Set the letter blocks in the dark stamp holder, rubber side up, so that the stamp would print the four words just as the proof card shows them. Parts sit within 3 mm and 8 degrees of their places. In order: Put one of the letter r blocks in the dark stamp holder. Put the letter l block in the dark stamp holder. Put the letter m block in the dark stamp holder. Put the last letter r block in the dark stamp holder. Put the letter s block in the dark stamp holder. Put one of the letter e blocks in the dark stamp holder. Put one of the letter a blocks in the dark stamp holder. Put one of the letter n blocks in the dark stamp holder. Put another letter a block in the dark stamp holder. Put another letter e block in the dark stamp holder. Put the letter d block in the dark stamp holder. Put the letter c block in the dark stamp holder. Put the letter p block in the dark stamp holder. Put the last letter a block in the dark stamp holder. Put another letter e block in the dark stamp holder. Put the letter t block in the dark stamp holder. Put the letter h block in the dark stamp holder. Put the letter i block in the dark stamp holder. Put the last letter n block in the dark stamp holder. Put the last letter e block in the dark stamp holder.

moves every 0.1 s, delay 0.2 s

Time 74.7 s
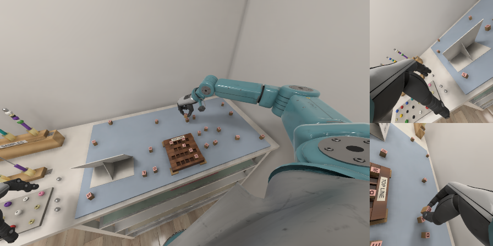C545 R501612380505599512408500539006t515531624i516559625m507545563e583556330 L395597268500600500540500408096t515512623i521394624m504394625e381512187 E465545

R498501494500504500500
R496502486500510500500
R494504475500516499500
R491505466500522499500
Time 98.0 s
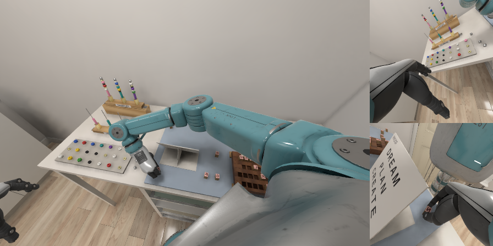C545 R472628310525596512545500411005t515531624i516559625m507544571e512563325 L395597269500600500540500408096t515512623i521394624m504394625e381512187 E465545

R511495489500503500500m500500497
R521497482500506500500
R529496477500508500500t503514496m500500497
R538495475499509500500
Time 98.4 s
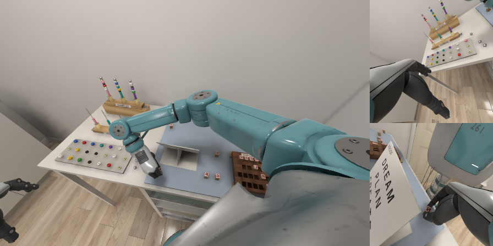C545 R475624306525596512542500409005t514531624i516559625m507544567e515561328 L395597269500600500540500408096t515512623i521394624m504394625e381512187 E465545

R544495475499510500500m500500497e545500514
R548495479499510499500e548497512
R550495483499510499500e551497509
R551496487499510500500m500501499e555496506
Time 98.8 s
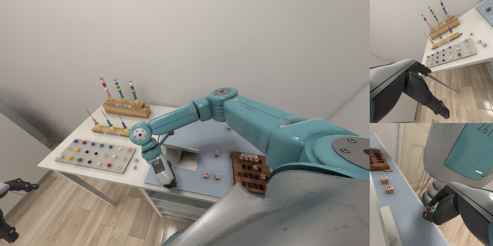C545 R492622296526596508529500404005t515531624i516559625m507544564e532562334 L395597269500600500540500408096t515512623i521394624m504394625e381512187 E465545

R552496490499509500500
R553496494499509499500
R553496497500509499500
R553493500500508499500
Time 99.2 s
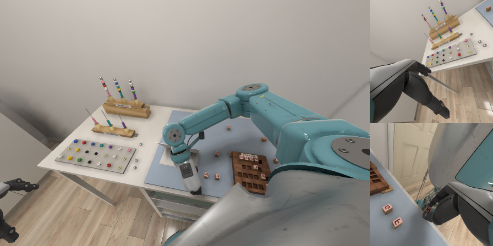C545 R515620290526596504515500401006t515531624i516559625m507545563e555559337 L395597268500600500540500408096t515512623i521394624m504394625e381512187 E465545

R553490502499507499500
R553493504499507499500
R551498506500507500500
R548500507500506500500
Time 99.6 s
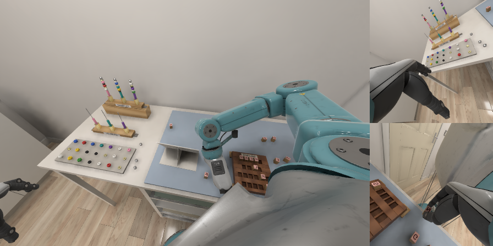C545 R538617290527596500503499400006t515531624i516559625m507545563e583554331 L395597269500600500540500408096t515512623i521394624m504394625e381512187 E465545

R543500507500505499500
R533500506500504499500
R523501505500503499500
R514503503
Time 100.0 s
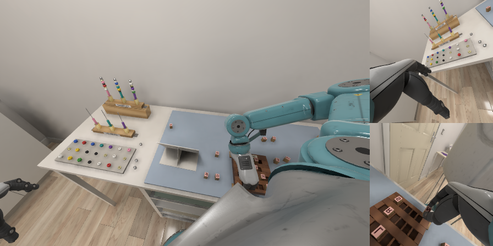C545 R558617293527596498494499400006t515531624i516559625m507545563e605545316 L395597269500600500540500408096t515512623i521394624m504394625e381512187 E465545

R507505502
R503504501
R501502501
R500501500
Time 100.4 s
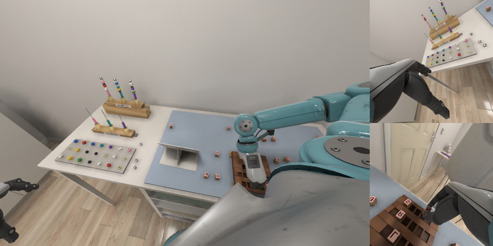C545 R563618294527596497492499400006t515531624i516559625m507545563e610542310 L395597269500600500540500408096t515512623i521394624m504394625e381512187 E465545

hold
hold
hold
R499504500501501500500
R498507499502501500500
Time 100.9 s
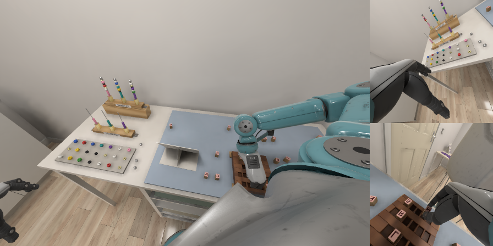C545 R563619294527596497493499400006t515531624i516559625m507545563e610542310 L395597269500600500540500408096t515512623i521394624m504394625e381512187 E465545

R499509499
R499509500
R500508500
R500507500
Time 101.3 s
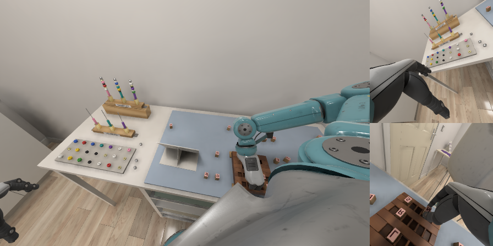C545 R563622294527596499492501400006t515531624i516559625m507545563e609543311 L395597269500600500540500408096t515512623i521394624m504394625e381512187 E465545

R500507500
R500506500
R500504500
hold
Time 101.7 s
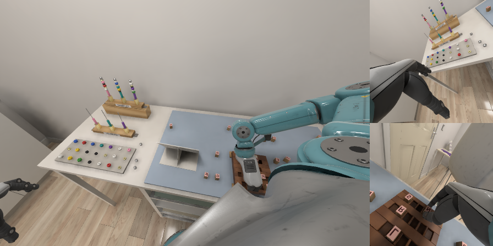C545 R563625294527596499492501400006t515531624i516559625m507545563e608544312 L395597269500600500540500408096t515512623i521394624m504394625e381512187 E465545

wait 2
Rt501508498i501493498
Rt500499500i500499500
Ri500501500
Rt500499500i500501500
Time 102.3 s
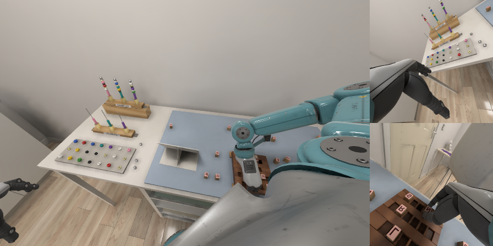C545 R563625294527596499492501400006t515531624i516559625m507545563e608544312 L395597269500600500540500408096t515512623i521394624m504394625e381512187 E465545

Rt500499500i500502500
Rt500498500i499503500
Rt500497500
Rt501498500i500503500m500500501
Rt500501500m500498504
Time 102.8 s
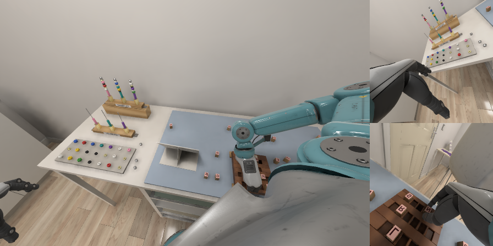C545 R563625294527596499492501400010t515529624i515562626m507545563e608544312 L395597269500600500540500408096t515512623i521394624m504394625e381512187 E465545

Rt500501500m500497505
R500496500i500501500m499499507
R500488500
R497480502500503500500m500500503
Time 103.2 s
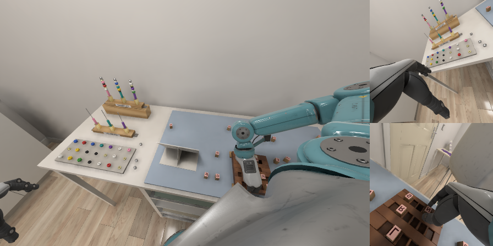C545 R563625294527596499492501400011t515528624i515565626m507543567e608544312 L395597269500600500540500408096t515512623i521394624m504394625e381512187 E465545

R492475507500509501500m500500502
R484475514500517502500m500500502
R476478520501525503500
R469483526501532504500m500501502
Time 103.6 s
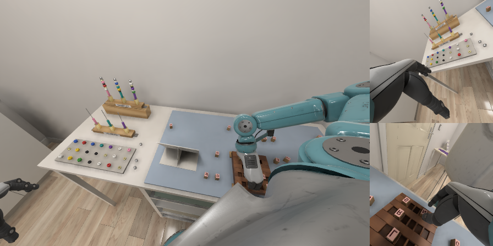C545 R561618296526596497486501401011t515528624i515566626m506543571e610541310 L395597269500600500540500408096t515512623i521394624m504394625e381512187 E465545

R464487530502538504500
R462489531503540504500
R462490531504541504500
R462490531504541503500
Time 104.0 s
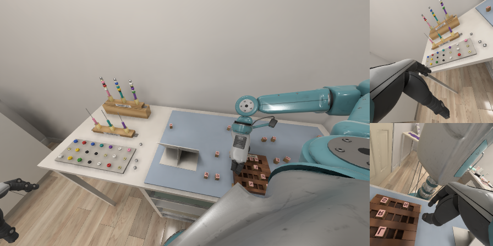C545 R548610306518598489443501418012t515528624i515566626m506543574e612539308 L395597269500600500540500408096t515512623i521394624m504394625e381512187 E465545

R461490531505541503500
R461491530506540502500
R462491529506539501500
R463491527505538501500
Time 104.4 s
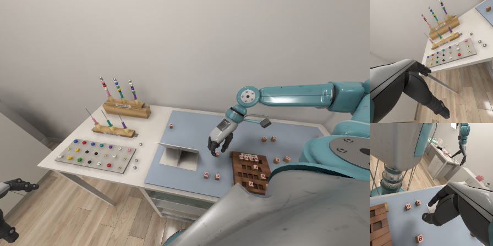C545 R531605319506599487406501466012t515528624i515566626m506543574e612539308 L395597269500600500540500408096t515512623i521394624m504394625e381512187 E465545

R464492526505537501500
R465492525505536500500
R465491525505534499500e471506530
R468492524505531499500
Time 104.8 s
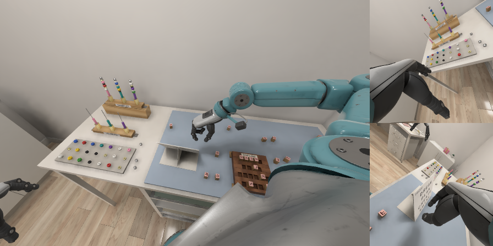C545 R515601332500600492403502522012t515528624i515566626m506543574e607541314 L395597269500600500540500408096t515512623i521394624m504394625e381512187 E465545

R475493519505525499500
R483496512503517499500
R492497506502508500500
hold
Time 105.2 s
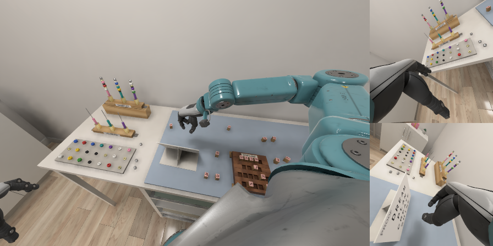C545 R502598341500600498422501563012t515528624i515566626m506543574e595543325 L395597269500600500540500408096t515512623i521394624m504394625e381512187 E465545

R500500499501500500500
hold
hold
R500501500
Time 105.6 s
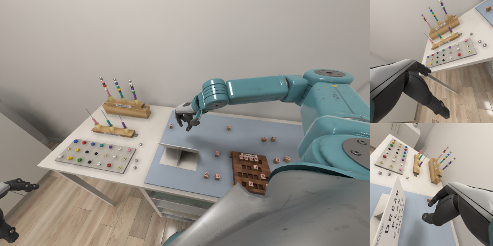C545 R500597343499600500427499569012t515528624i515566626m506543574e591544328 L395597269500600500540500408096t515512623i521394624m504394625e381512187 E465545

hold
R500501500
R501501500
hold
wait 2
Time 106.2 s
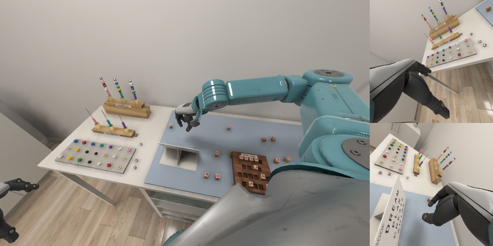C545 R500597343500600500427499568012t515528624i515566626m506543574e591544327 L395597269500600500540500408096t515512623i521394624m504394625e381512187 E465545

B498499496
B495496485
B490493471
B484489458
B480487447
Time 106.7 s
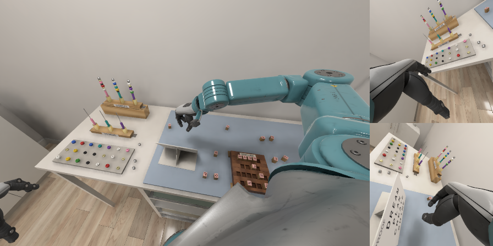C545 R500597343500600500427500568012t515528624i515566626m506543574e592544327 L395597269500600500540500408096t515512623i521394624m504394625e382512187 E465545

R501500499 B477485438
B475484432
B474483429
B474483430
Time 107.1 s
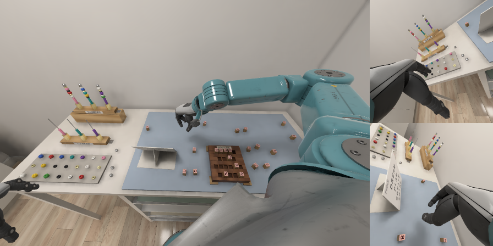C545 R500597343500600500427499568012t515528624i515566626m506543574e592544327 L395597269500600500540500408096t515512623i521394624m504394625e381512187 E465545

B475484434
B478486440
B482488449
B486491460
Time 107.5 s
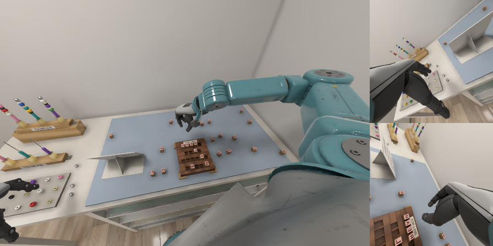C545 R500598343499600500427499568012t515528624i515566626m506543574e591544327 L395597269499600500540500408096t515512623i521394624m504394625e381512187 E465545

B490494473
B495497487
hold
hold
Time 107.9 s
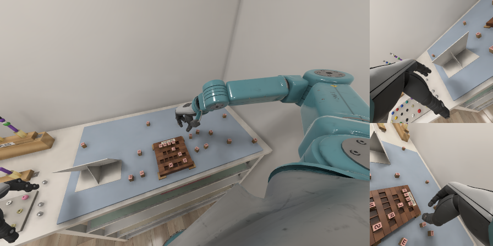C545 R500598343499600500427499568012t515528624i515566626m506543574e591544327 L395597268499600500540500408096t515512623i521394624m504394625e381512187 E465545

hold
hold
R500502504500505500500t500499500i500501500
R498504509500512500500t500498500i500503500
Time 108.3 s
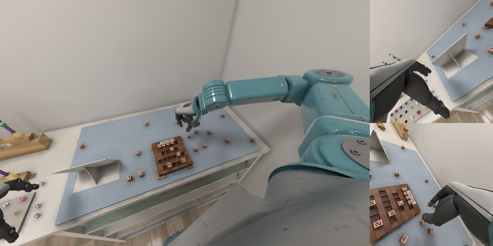C545 R500598343500600500427500568012t515528624i515566626m506543574e592544327 L395597269500600500540500408096t515512623i521394624m504394625e381512187 E465545

R496507515500520500500
R495509521500527500500
R494510526500533500500t500499500
R493512528500537499500
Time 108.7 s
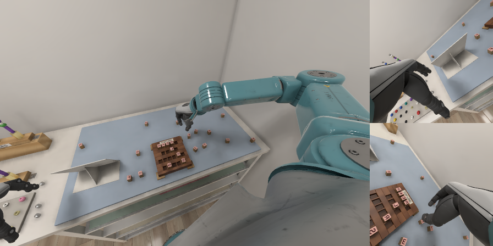C545 R499599347499600500440500580015t515526624i516568626m506544574e588546330 L395597269500600500540500408096t515512623i521394624m504394625e381512187 E465545

R493512529500538499500e460509514
R493512529501538500500e459509511
R493512529501538500500e459509509
R493512528500538500500
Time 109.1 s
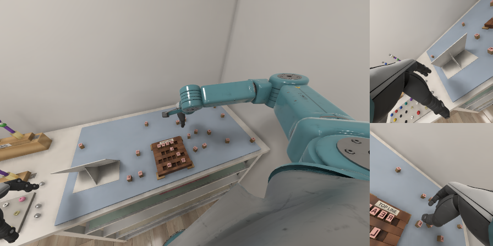C545 R496604358500600499488501599016t515525624i515569626m506544574e573550336 L395597269500600500540500408096t515512623i521394624m504394625e381512187 E465545

R493512529500538499500
R493512528501537499500
R494514526501534500500
R495514524501531500500
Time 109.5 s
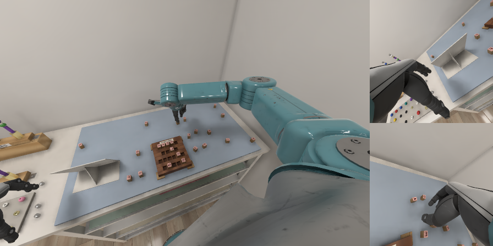C545 R493609371500600499545501590016t515525624i515569626m506544574e554554338 L395597268500600500540500408096t515512623i521394624m504394625e381512187 E465545

R496513518501524500500
R497511513501517500500
R499508508500510500500
R499506504500505500500
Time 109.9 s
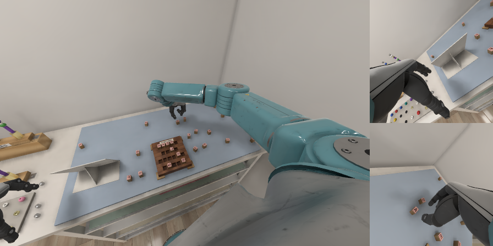C545 R491615381500600500580500560016t515525624i515569626m506544574e537558336 L395597268499600500540500408096t515512623i521394624m504394625e381512187 E465545

R499504502
hold
R500501500
hold
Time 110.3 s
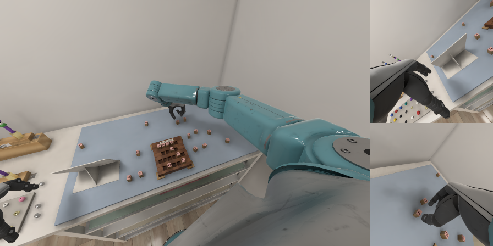C545 R490618383500600499586500552016t515525624i515569626m506544574e531560335 L395597268500600500540500408096t515512623i521394624m504394625e381512187 E465545

hold
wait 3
R499499501
R499498501
R499499500
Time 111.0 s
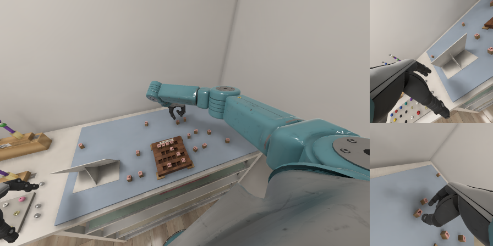C545 R490618383500600500585500552016t515525624i515569626m506544574e531560335 L395597268500600500540500408096t515512623i521394624m504394625e381512187 E465545

hold
hold
R499507501
R498515502501501500500
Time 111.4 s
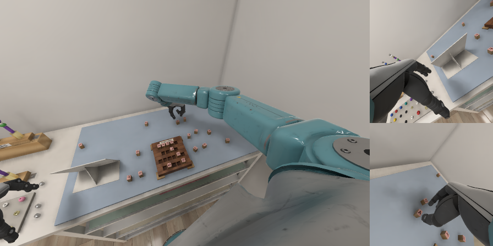C545 R490618383500600500585500552016t515525624i515569626m506544574e531560335 L395597268500600500540500408096t515512623i521394624m504394625e381512187 E465545

R498520502e492505496
R499520502
R500516501
R500512500
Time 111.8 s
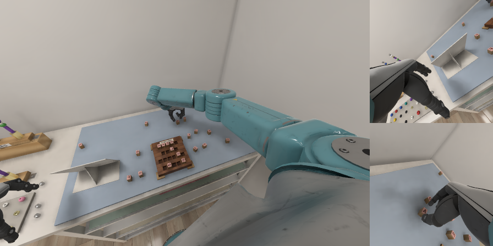C545 R489624384500600500586500551016t515525624i515569626m506544574e529561333 L395597268500600500540500408096t515512623i521394624m504394625e381512187 E465545

R500506500
hold
hold
R500500500
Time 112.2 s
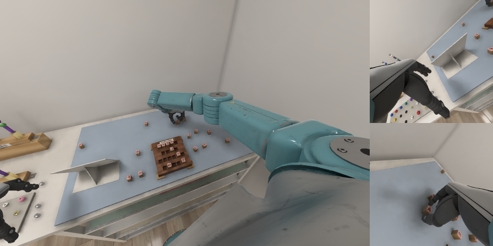C545 R489629384500600501586500551016t515525624i515569626m506544574e527563332 L395597269500600500540500408096t515512623i521394624m504394625e381512187 E465545

Rt500503500i500496500
Rt500505500i500494500
Ri500494500
Rt500504500i500494500
Rt500504500i500494500
Ri501493500
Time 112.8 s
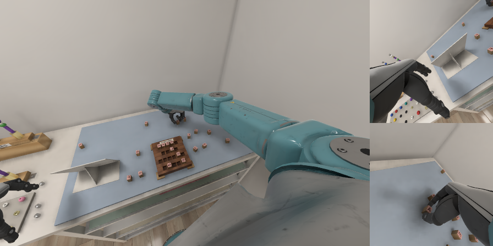C545 R489629384500600501586500551009t515529624i516564626m506544574e527563332 L395597268500600500540500408096t515512623i521394624m504394625e381512187 E465545

Rt500503499i501495498
Rt501509497i502490496m500500498
Rt501515495i502486494m500500497
Rt501516495i502486495m500500497
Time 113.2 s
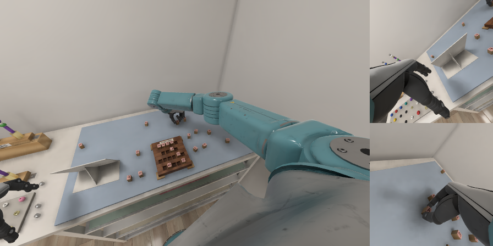C545 R489629384500600501586500551006t515530625i516560626m506544574e527563332 L395597269500600500540500408096t515512623i521394624m504394625e381512187 E465545

R500499500t501516495i502485495m500500497
R500493500t502516495m500500497
R500486499m500500497
R499486494500496501500m500500497
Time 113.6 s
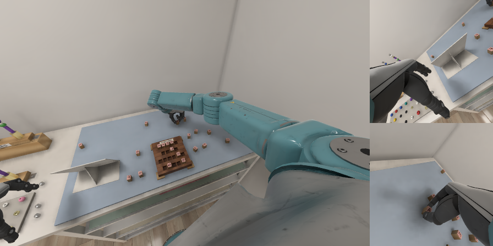C545 R489629384500600501586500551005t515531624i516559625m506544571e527563332 L395597268500600500540500408096t515512623i521394624m504394625e381512187 E465545

R497490488500490500500
R495490478500482500500m500500497
R494487468499475500500
R493485461499471500500m500500497e531492507
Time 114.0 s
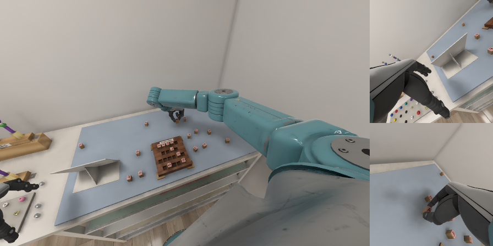C545 R489623382500600501582500557005t515532624i516559626m507544567e532562334 L395597268500600500540500408096t515512623i521394624m504394625e381512187 E465545

R492486457500468500500
R492491456500466500500
R492497456499466499500m500501498
R491500456499466499500
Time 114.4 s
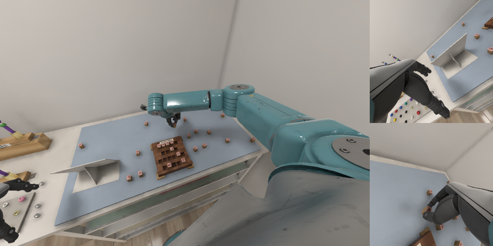C545 R485617366499600501551500586005t515532624i516559626m507544564e545559337 L395597268500600500540500408096t515512623i521394624m504394625e381512187 E465545

R491501457499466500500e514496500
R492500460499469500500e511495501
R493500464500473500500e508496501
R494501472499479500500e506499500
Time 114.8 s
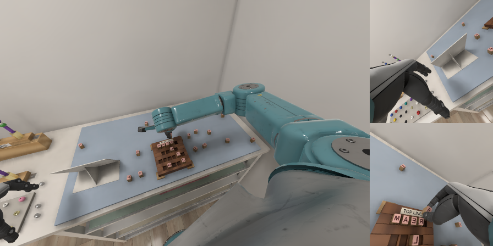C545 R482617347500600501502499600005t515532624i516559626m507545562e552559337 L395597268500600500540500408096t515512623i521394624m504394625e381512187 E465545

R496500481499484500500
R498503488500490500500
R499505494500495500500
R499504498
